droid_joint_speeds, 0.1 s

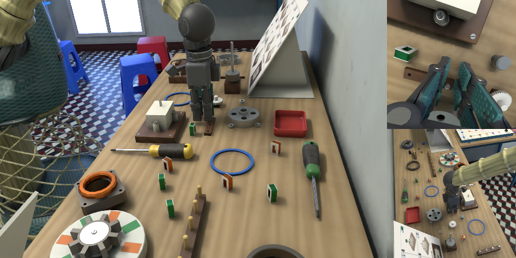R joints 138 5 -40 97 31 -50 -35, 677 -596 28, 0 0 -100, 35 94 0, 17. Torso joints 412. Camera 562 -1341 423, 10 86 -51, 98 -16 -8

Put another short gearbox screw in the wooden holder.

[0.08, -0.04, -0.04, -0.02, -0.05, -0.10, 0.03, 0.85, -0.001]
